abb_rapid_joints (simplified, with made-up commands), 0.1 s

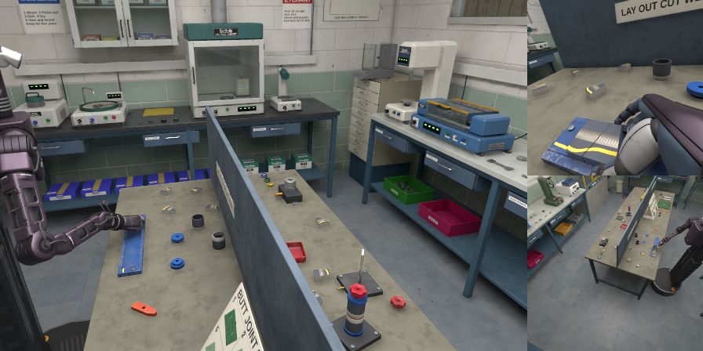R joints -4 37 -39 113 1 -30 91, 394 -55 27, 19 72 -67, 97 -25 0, 41, tips 12 2 104, 12 74 105, 5 38 54, -9 35 48, -19 35 43. Torso joints 783. Base. Camera 214 -1465 812, 45 80 -40, 87 -50 -1
MoveAbsJ [-4.4,37.4,-38.7,113.1,0.9,-30.0,90.7], v10, fine, tool0;
g_MoveTo 40.9;
Set_thumb [12.1,2.3,104.4];
Set_index [12.1,74.0,105.2];
Set_middle [5.5,37.6,54.3];
Set_ring [-8.8,34.8,47.8];
Set_little [-18.6,34.8,43.2];
Set_torso [783.2];
Set_base [0.0,0.0,0.0];

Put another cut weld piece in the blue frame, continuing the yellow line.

MoveAbsJ [-4.1,37.8,-38.6,114.2,1.4,-31.1,90.7], v50, fine, tool0;
g_MoveTo 45.6;
Set_thumb [12.0,-0.8,104.4];
Set_index [12.0,79.6,105.2];
Set_middle [5.5,36.6,60.8];
Set_ring [-8.8,34.1,51.5];
Set_little [-18.1,33.2,47.2];
